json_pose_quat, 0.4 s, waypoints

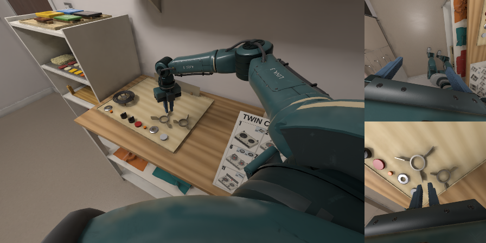R 560 -285 118, -1 1 -100, -14 -99 -1, 14. L 328 296 493, 0 0 -100, 0 -100 0, 110. Base. Head -34 46. Camera 96 -45 564, 58 -39 -71, -56 -83 0
{"right": {"position": [0.560, -0.285, 0.118], "rotation": [0.003, -0.998, 0.069, 0.004], "gripper": 0.014}, "left": {"position": [0.328, 0.296, 0.493], "rotation": [0.000, -1.000, 0.000, -0.001], "gripper": 0.110}, "base": [0.000, 0.000, 0.000], "head": [-0.599, 0.797]}

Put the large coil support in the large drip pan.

{"right": {"position": [0.573, -0.271, 0.057], "rotation": [0.001, -0.998, 0.056, 0.000]}, "left": {"rotation": [0.000, -1.000, 0.000, 0.000]}}
